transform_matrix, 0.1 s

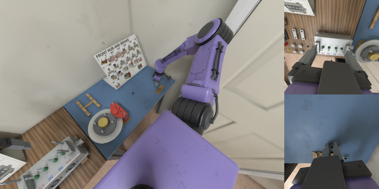R 382 -530 20, 0 0 -100, 27 -96 0, 14. L 448 286 244, 0 0 -100, 0 -100 0, 94. Base. Head -46 56. Camera 100 -51 660, 39 -40 -83, -72 -70 0
right matrix: 0.963 0.269 0.004 0.382 0.269 -0.963 0.003 -0.530 0.004 -0.002 -1.000 0.020; gripper: 0.014
left matrix: 1.000 -0.002 -0.001 0.448 -0.002 -1.000 0.000 0.286 -0.001 0.000 -1.000 0.244; gripper: 0.094
base: 0.000 0.000 0.000
head: -0.800 0.982

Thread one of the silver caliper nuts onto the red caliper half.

right matrix: 0.859 0.511 0.002 0.385 0.511 -0.859 0.004 -0.505 0.004 -0.002 -1.000 0.046; gripper: 0.008
head: -0.798 0.981
